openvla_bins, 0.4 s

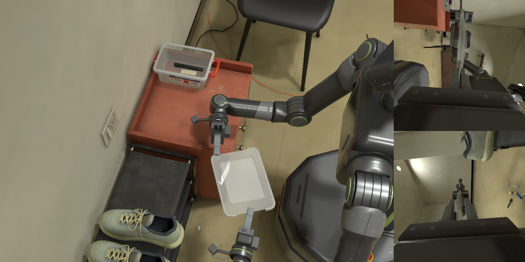R 68 81 1587, -7 84 -54, 1 54 84, 25. L 169 260 1468, 26 -82 51, -2 -53 -85, 3. Camera 1956, -2 -53 -85

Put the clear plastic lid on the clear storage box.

127 128 129 128 128 128 0 128 128 128 128 128 128 60
